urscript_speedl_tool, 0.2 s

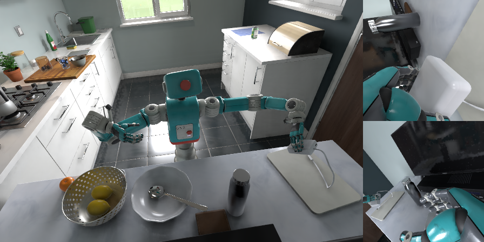R -182 431 510, 89 24 39, 36 16 -92, 44, tips 10 4 82, 14 58 83, 3 58 83, -9 58 80, -18 57 73. L 448 592 550, 46 72 -52, 77 -3 64, 63, tips 10 2 82, 14 -71 80, 3 -71 81, -8 -71 80, -18 -68 68. Camera 1129, -4 62 79, 100 7 0

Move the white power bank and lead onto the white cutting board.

speedl(in_tool([0.000, -0.003, 0.000, 0.00, 0.00, 0.00]), a=5) # right
rq_move(79) # right
set_thumb([0.000, 0.000, 0.000]) # right
set_index([0.000, 0.000, 0.000]) # right
set_middle([0.000, 0.000, 0.000]) # right
set_ring([0.000, 0.000, 0.000]) # right
set_little([0.000, 0.000, 0.000]) # right
speedl(in_tool([0.139, -0.015, 0.096, 0.08, 0.57, -0.06]), a=5) # left
rq_move(59) # left
set_thumb([0.000, 0.000, 0.000]) # left
set_index([0.000, 0.000, 0.000]) # left
set_middle([0.000, 0.000, 0.000]) # left
set_ring([0.000, 0.000, 0.000]) # left
set_little([0.000, 0.000, 0.000]) # left
